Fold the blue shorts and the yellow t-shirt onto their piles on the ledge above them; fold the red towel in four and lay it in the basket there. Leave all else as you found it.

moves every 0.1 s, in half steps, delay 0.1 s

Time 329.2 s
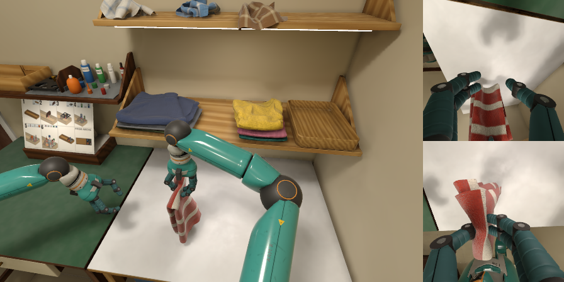C538 R477643364500600500599500487007t500471644i512495643m488495644e539604328 L412663369544587520502476597043t500530646i512470646m488471646e325617315

hold
hold
hold
hold
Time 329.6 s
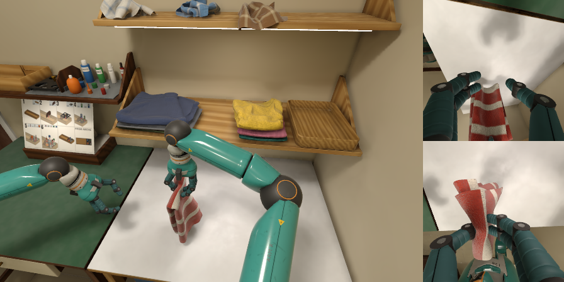C538 R477643364500600500599500487007t500471644i512495643m488495644e539604328 L412663369544587520502476597043t500530646i512470646m488471646e325617315

hold
hold
hold
hold
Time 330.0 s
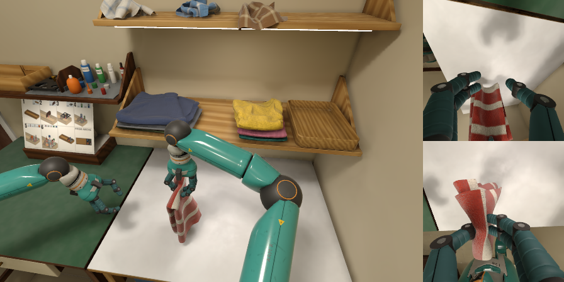C538 R477643364500600500599500487007t500471644i512495643m488495644e539604328 L412663369544587520502476597043t500530646i512470646m488471646e325617315

hold
hold
hold
hold
